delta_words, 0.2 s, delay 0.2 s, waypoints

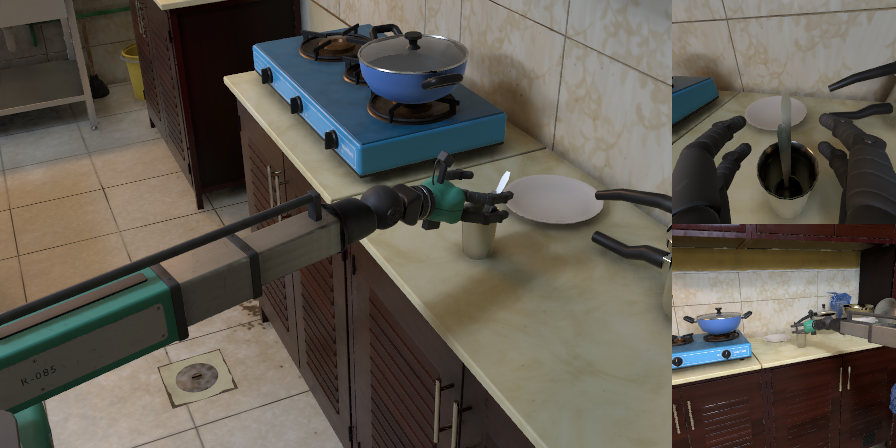R 241 751 1299, 78 26 57, 59 0 -81, 82, tips 18 -50 149, 18 48 150, -18 49 150, -18 -49 150. Camera 871, -2 53 85, 100 4 0

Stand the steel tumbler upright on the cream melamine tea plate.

R right 0 tipaway 0 open 44t500477498i500526497m500525497r500475497
